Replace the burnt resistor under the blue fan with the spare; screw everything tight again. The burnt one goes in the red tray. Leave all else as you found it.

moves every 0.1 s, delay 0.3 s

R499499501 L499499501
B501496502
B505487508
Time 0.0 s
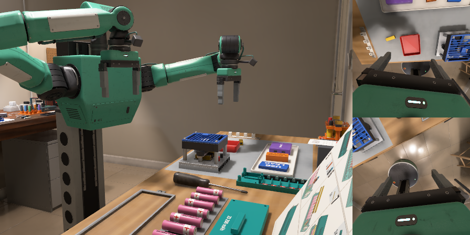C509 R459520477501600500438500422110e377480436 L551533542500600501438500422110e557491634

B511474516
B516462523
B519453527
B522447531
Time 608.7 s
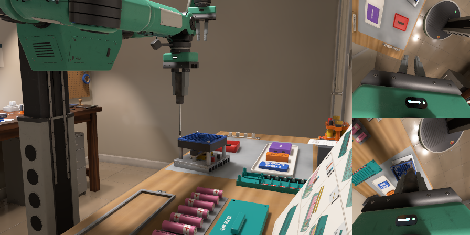C509 R504521491500600500420500560029e459469410 L527472569499600500402499518018e512446656

R498498499501441500500
R498499499501442499500
R499499499501442499500
R499499500500441500500
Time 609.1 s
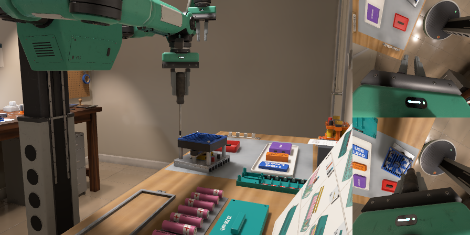C509 R504521491500600500403500476029e459464410 L527472569499600500402499518018e512446656

R498499500500441500500
R498499500500442499500
R498499499501442499500
R498499499501445500500
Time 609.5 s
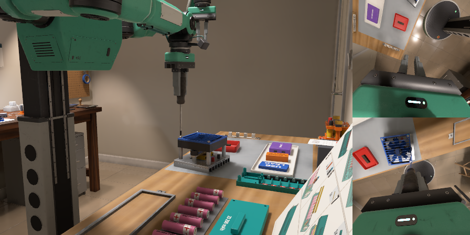C509 R504521491500600500457500410029e460462409 L527472569499600500402499518018e512446656

R499499499500466500500
R499499499500488500500
hold
hold
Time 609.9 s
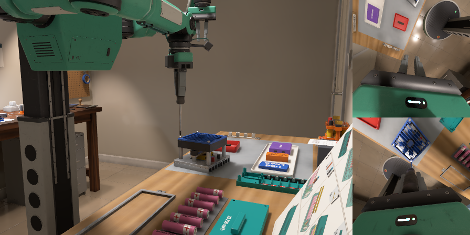C509 R504521491500600501536501407029e460460409 L527472569499600500402499518018e512446656

R499502500
R499505500500504499500
R499505500500524500500
R499503499499546500500
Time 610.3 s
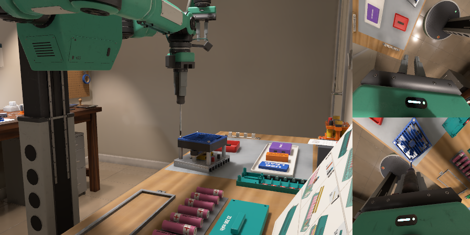C509 R504521491500600500540501408029e460459409 L527472569499600500402499518018e512446656

R499502499499556500500e501504502
R499502499499559500500
R499502499499559500500
R499502498499559500500
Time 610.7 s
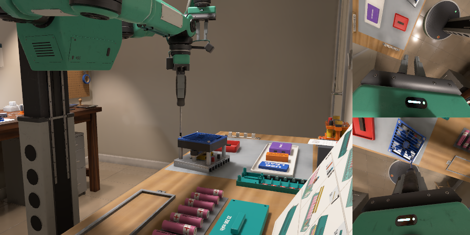C509 R504523491499600500495500400029e460461410 L527472569499600500402499518018e512446656

R499502498499559500500
R499502498499559500500
R499502498498559500500
R499502498498559500500
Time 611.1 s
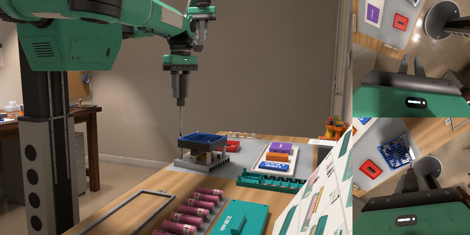C509 R504523491500600501413500450029e459465409 L527472569499600500402499518018e512446656

R499502498498559500500
R498502498498559500500
R498502498498559501500
R498502498499559501500
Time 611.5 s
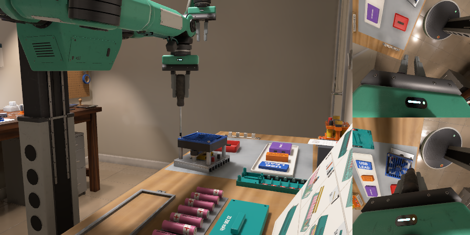C509 R505523491500600501407500536029e459468410 L527472570499600500402499518018e512446656

R498501498499559501500
R498501498499559501500
R498501498499559501500
R498501499499559501500
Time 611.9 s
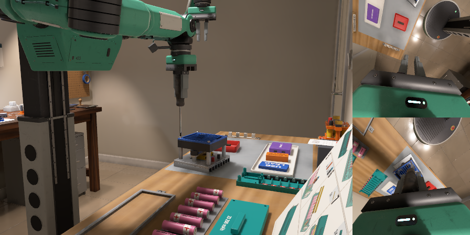C509 R505523491501600501469499595029e458473410 L527472569499600500402499518018e512446656

R498501499499559501500
R498501499499558501500
R498501499500559501500
R498500499500555501500
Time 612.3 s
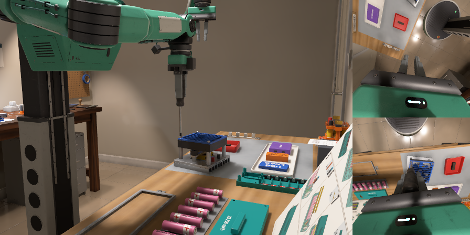C509 R505523491501600500544500590029e457476411 L527472569499600500402499518018e512446656

R498497499500534501500
R498493499500509500500
R498493500500478500500
R498496500500454500500
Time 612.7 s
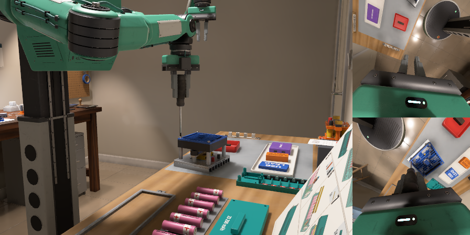C509 R504523490500600500596500527029e456482412 L527472569499600500402499518018e512446656

R499498499501444500500
R499499499501442499500
R499499499501441499500
R498499500501441499500
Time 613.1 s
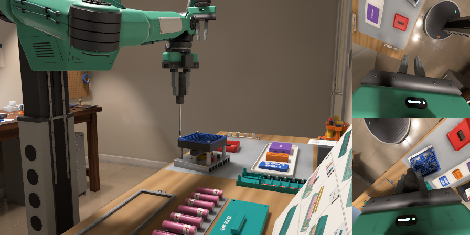C509 R504521491499600500575501566029e457479412 L527472569499600500402499518018e512446656

R498499500500441499500
R499499500500442499500
R499499500500442500500
R499499500501441500500
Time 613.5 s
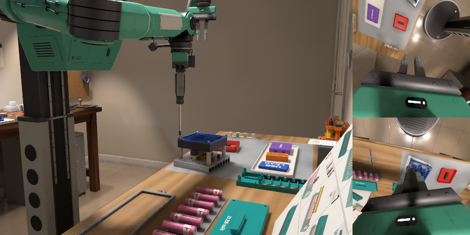C509 R504521491500600500485500599029e458473410 L527472569499600500402499518018e512446656

R498499500501441500500
R498499499501441499500
R498498500501441499500
R498499500500442500500
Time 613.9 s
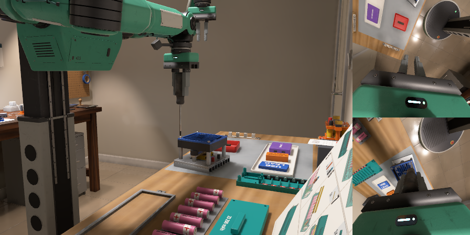C509 R505521491500600500420500560029e459470410 L527472569499600500402499518018e512446656

R498499500500442500500
R499499500501441500500
R498499499501441499500
R498499499500442499500
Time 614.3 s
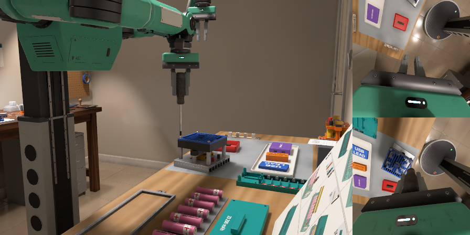C509 R504521491500600500403500477029e459466410 L527472569499600500402499518018e512446656

R498499499500442499500
R499499500500441500500
R498499499500441500500
R498499499501446500500
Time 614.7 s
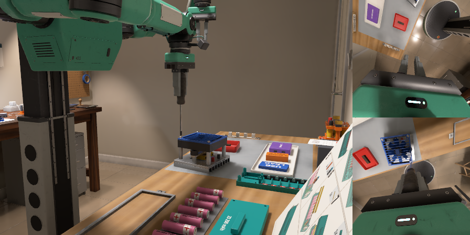C509 R504521491500600500456500410029e459463409 L527472569499600500402499518018e512446656

R498498499501467500500
R499498500500488499500
R499499500
hold
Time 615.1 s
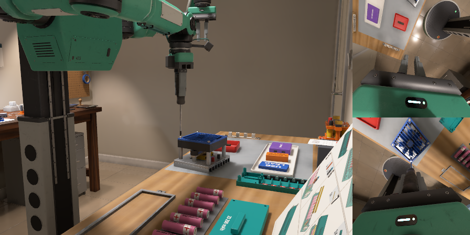C509 R504521491499600501538501407029e460460409 L527472569499600500402499518018e512446656

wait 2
R498502499
R498505499500504500500
R498505500500524500500
R499503500500546500500
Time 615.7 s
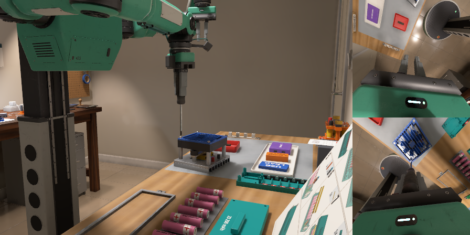C509 R504521491500600500540500408029e460461409 L527472569499600500402499518018e512446656

R499502500499557500500
R500502499499559500500
R500502499499559500500
R499502498499559500500
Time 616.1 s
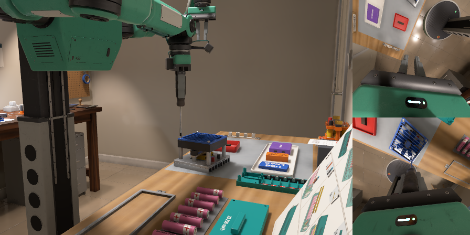C509 R504523491500600500505500400029e460463409 L527472569499600500402499518018e512446656

R499502498499558499500
R499502498499559499500e499507501
R499502498499559500500
R499502498498559500500
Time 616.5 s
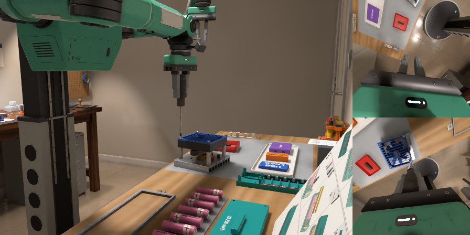C509 R504523491499600501426500433029e459466410 L527472570499600500402499518018e512446656

R499502498498559500500
R498502498498559500500
R498502498499559501500
R498501498499559501500
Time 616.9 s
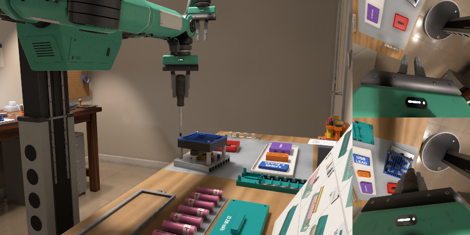C509 R504523491500600501403500525029e458470410 L527472569499600500402499518018e512446656

R498501498499558501500
R498501498499558501500
R498501498499559501500
R498501499499559501500
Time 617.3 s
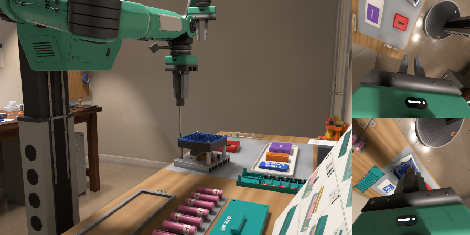C509 R505523491500600501459499591029e457475411 L527472569499600500402499518018e512446656

R498501499499559501500
R498501499499558501500
R498501499500559501500e500503501
R498501499500556501500e501496499
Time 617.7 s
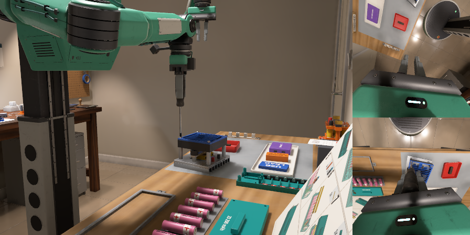C509 R505523491500600500544500590029e457480412 L527472569499600500402499518018e512446656

R498497499500534501500
R498493500500508500500
R498493500500478500500
R498496500500454500500
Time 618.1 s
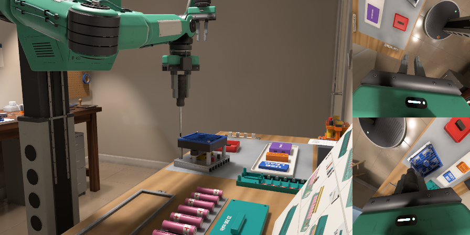C509 R505523490500600500596500530029e457481412 L527472569499600500402499518018e512446656

R498498499500443500500
R499499499501442499500
R499499500501442499500
R498499500501442499500
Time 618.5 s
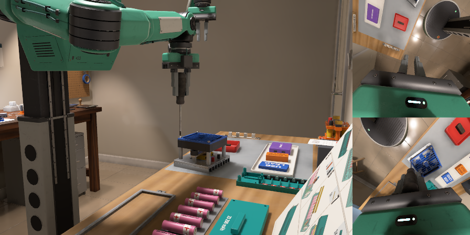C509 R504521491499600500575501566029e458476411 L527472569499600500402499518018e512446656

R498499500501441500500
R498499499500441500500
R499498500500441499500
R498499500501441499500
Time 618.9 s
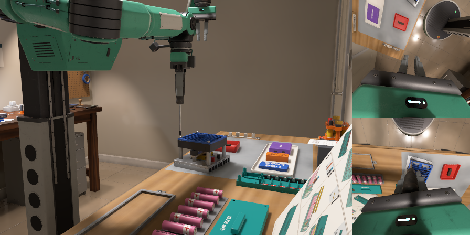C509 R504521491500600500508500600029e458473411 L527472569499600500402499518018e512446656

R498499500501441500500
R499499499501441500500
R499499499500442499500
R498499500500442499500
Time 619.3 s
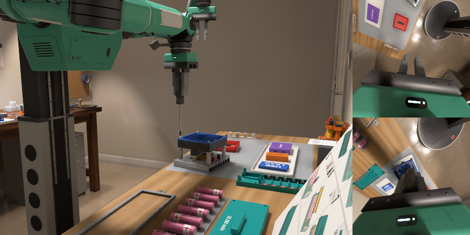C509 R504521491500600500428500569029e459469410 L527472569499600500402499518018e512446656

R498499500501441500500
R498499500501441500500
R498499499500442499500
R498499499500442499500
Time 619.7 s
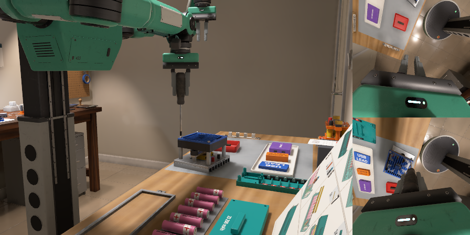C509 R504521491500600500403500476029e459465410 L527472569499600500402499518018e512446656

R499499499500442500500
R498499499500441500500
R498499500501441500500e502490501
R499498500501445500500
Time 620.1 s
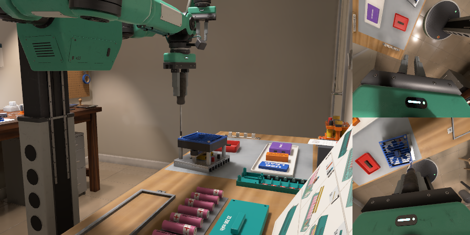C509 R504521491501600500447500415029e459462409 L527472569499600500402499518018e512446656

R499498499500466500500
R498499499500488500500
hold
hold
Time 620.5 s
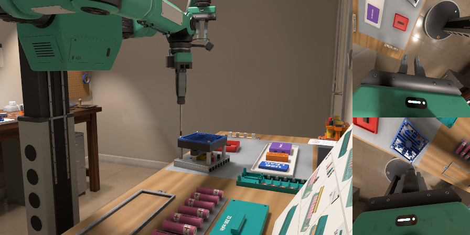C509 R504521491500600500536501407029e460458409 L527472569499600500402499518018e512446656

R498502500500500499500
R498505500500504499500
R499505500500524500500
R499504500500545500500
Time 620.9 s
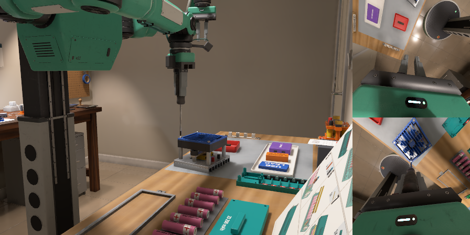C509 R504521491500600500540500408029e460458409 L527472569499600500402499518018e512446656

R499502499499555500500
R499502499499558500500
R499502499500558500500
R499502498499557500500
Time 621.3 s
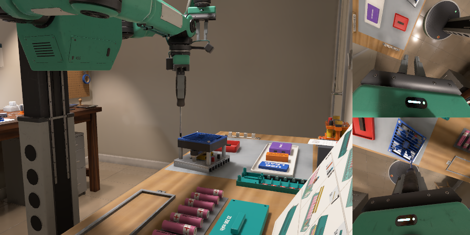C509 R504523491500600500485500401029e460461409 L527472569499600500402500518018e512446656

R499503498499558500500
R499503498499558500500
R499503498498557500500
R499503498498558500500
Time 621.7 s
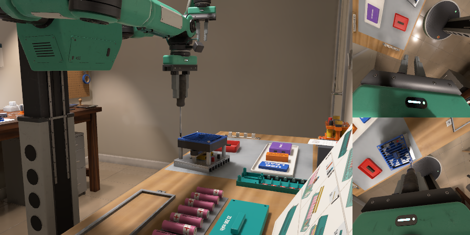C509 R504523491500600501421500439029e459464409 L527472569499600500402499518018e512446656

R499503498498558500500
R498503498499558501500
R498503498499558501500
R498503498498558501500
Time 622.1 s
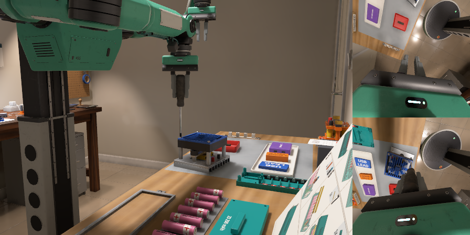C509 R504523491500600501402500521029e459467410 L527472570499600500402499518018e512446656

R498503498498557501500
R498503498499557501500
R497503498499558501500
R497503498499558501500
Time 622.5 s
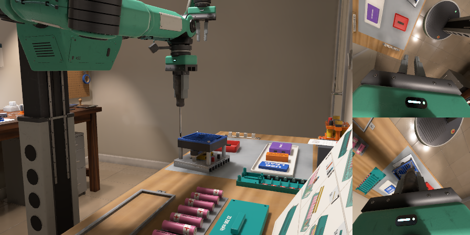C509 R505523491500600501453500588029e458472410 L527472569499600500402499518018e512446656

R497503499499556501500
R498503499499554502500
R498503499500554502500
R498503499500552501500
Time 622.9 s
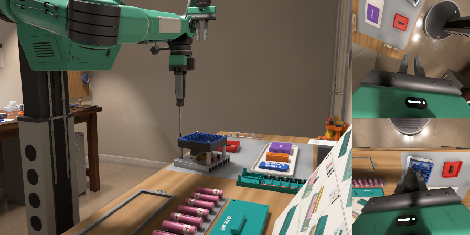C509 R505523491501600500545499589029e457478411 L527472569499600500402499518018e512446656

R497503499500547501500
R498503499500540500500
R498503500500524500500
R498503500500509500500
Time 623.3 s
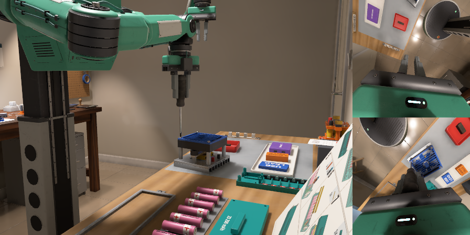C509 R504523491500600500594500533029e456483412 L527472569499600500402499518018e512446656

hold
hold
R498498499
R498493499500496500500e503487497
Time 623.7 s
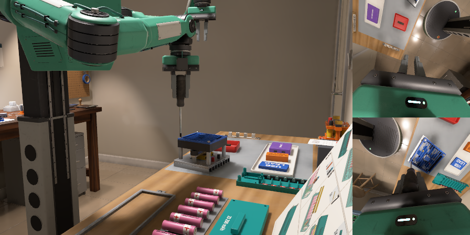C509 R504523491500600500599500512029e456484413 L527472569499600500402499518018e512446656

R499492499500477500500e505477495
R499495500501456500500e504479495
R498498500501447500500
R498499499500447499500
R498499499500446499500
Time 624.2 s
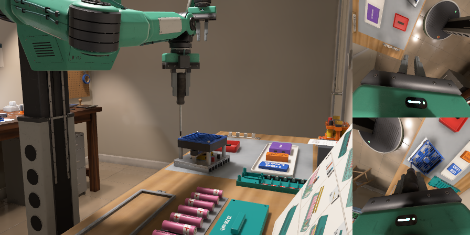C509 R505521490500600500593500536029e457479412 L527472569499600500402499518018e512446656

R499499500500445500500
R499499500501446500500
R498499500501446500500
R498499500501445499500
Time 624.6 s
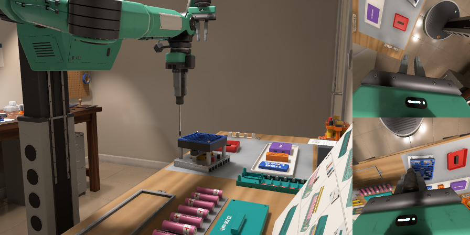C509 R504521490500600500538500592029e458474411 L527472569499600500402499518018e512446656

R498499500500445499500
R499499499500446499500
R499499500501445500500
R498499500501445500500
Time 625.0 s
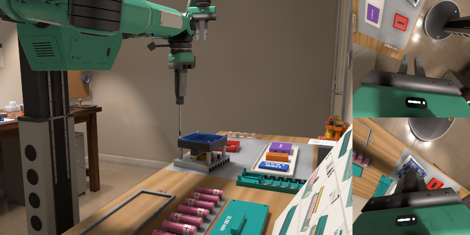C509 R504521491500600500458500591029e459470410 L527472569499600500402499518018e512446656

R498499500500446499500
R498499499500446499500
R498499499501449500500
R498499499501468500500
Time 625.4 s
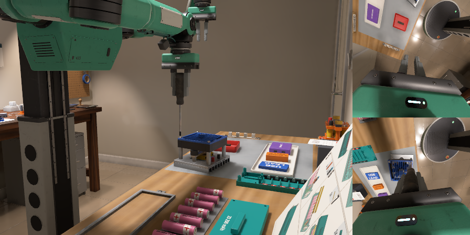C509 R504521491500600500405500531029e459467410 L527472569499600500402499518018e512446656

R499499500500489500500
hold
hold
hold
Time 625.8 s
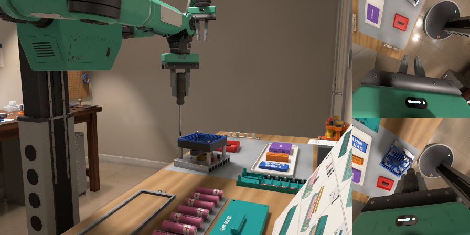C509 R504521491500600500404500472029e459464409 L527472569499600500402499518018e512446656

R499500500
R499501501
R498503501
R498504500
R498504500
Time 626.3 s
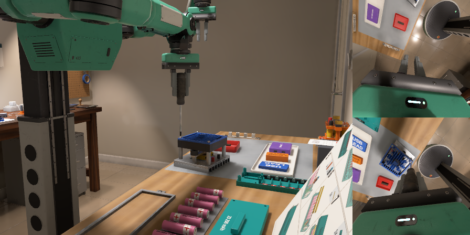C509 R504522491500600500404500472029e460464410 L527472569499600500402499518018e512446656

R499504499500502500500
R499504499500516500500
R499504499499532500500
R499504499499539500500
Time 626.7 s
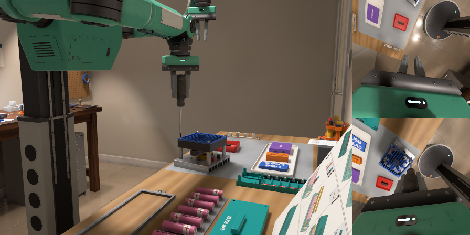C509 R504523491500600500404500473029e460465410 L527472569499600500402499518018e512446656

R499504499500540500500
R498503498500541500500
R498503498500539500500
R498503499499524500500
